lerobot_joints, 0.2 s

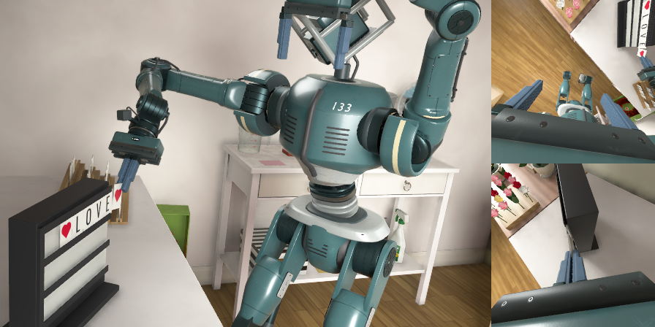R joints 107 70 -110 120 -111 47 -144, 507 -244 221, 61 27 -75, 41 -91 1, 2. L joints 160 13 -133 68 -24 106 -143, 399 121 556, 0 0 -100, 0 -100 0, 110. Torso joints 387. Base. Camera 1288 646 637, -78 -56 -28, -61 79 11
{"right_j1.pos": 106.6, "right_j2.pos": 69.7, "right_j3.pos": -110.2, "right_j4.pos": 120.4, "right_j5.pos": -111.0, "right_j6.pos": 46.8, "right_j7.pos": -144.0, "right_grip.pos": 2, "left_j1.pos": 160.0, "left_j2.pos": 13.0, "left_j3.pos": -132.7, "left_j4.pos": 68.0, "left_j5.pos": -24.3, "left_j6.pos": 105.8, "left_j7.pos": -143.0, "left_grip.pos": 100, "t1.pos": 387.1, "forward.pos": 0.0, "left.pos": 0.0, "turn_left.pos": 0.0}

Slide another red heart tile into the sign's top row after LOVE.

{"right_j1.pos": 106.3, "right_j2.pos": 69.1, "right_j3.pos": -110.1, "right_j4.pos": 119.9, "right_j5.pos": -111.0, "right_j6.pos": 46.7, "right_j7.pos": -143.7, "right_grip.pos": 0, "left_j1.pos": 160.0, "left_j2.pos": 13.0, "left_j3.pos": -132.7, "left_j4.pos": 67.9, "left_j5.pos": -24.2, "left_j6.pos": 105.8, "left_j7.pos": -143.0, "left_grip.pos": 100, "t1.pos": 387.1, "forward.pos": -0.1, "left.pos": -0.1, "turn_left.pos": 0.0}
